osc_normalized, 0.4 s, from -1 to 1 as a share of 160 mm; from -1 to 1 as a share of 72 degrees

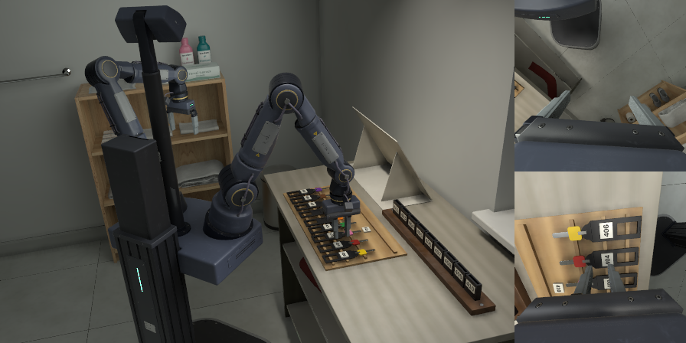R 231 -469 58, 0 0 -100, -70 71 0, 28. L 357 266 272, 0 0 -100, 0 100 0, 110. Base. Camera -1050 -1055 955, 74 52 -43, 54 -84 -8

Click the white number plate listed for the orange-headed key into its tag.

[0.584, -0.163, 0.001, 0.000, 0.001, -0.045, 0.50, 0.000, 0.000, 0.000, 0.000, 0.000, 0.000, -1.00, 0.000, 0.000, 0.000]
